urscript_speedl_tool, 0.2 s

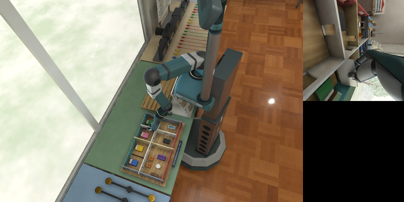R -184 1336 688, -63 74 23, -24 10 -97, 0, tips 15 40 124, 21 55 126, 4 55 125. Base. Camera 2203, -10 82 57, 99 12 0

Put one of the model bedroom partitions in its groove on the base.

speedl(in_tool([0.015, 0.002, 0.017, 0.00, 0.00, 0.00]), a=5)
rq_move(255)
set_thumb([0.000, 0.000, 0.000])
set_index([0.000, 0.000, 0.000])
set_middle([0.000, 0.000, 0.000])
set_base([0.000, 0.000, 0.00])
